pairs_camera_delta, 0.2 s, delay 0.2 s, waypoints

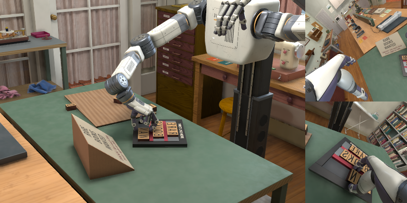R -38 107 1630, 0 93 37, 100 0 2, 48, tips 15 14 125, 24 77 125, 6 78 125, -10 41 59, -22 40 54. L 243 -226 1224, -1 93 37, 80 -22 56, 96, tips 15 12 123, 21 -106 124, 4 -106 125, -13 -107 122, -28 -104 102. Base. Camera 744, 1 -93 -37

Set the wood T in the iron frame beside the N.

R: position x=+1 y=-20 z=+1 grip=+3 thumb thumb_x=+0 thumb_y=-1 thumb_z=+0 index index_x=+0 index_y=+3 index_z=+0 middle middle_x=+0 middle_y=+2 middle_z=+1 ring ring_x=+0 ring_y=-2 ring_z=+4 little little_x=+0 little_y=+0 little_z=+3 | L: position x=+0 y=+1 z=+0 | base forward=+0 left=+0 turn_left=+0.0
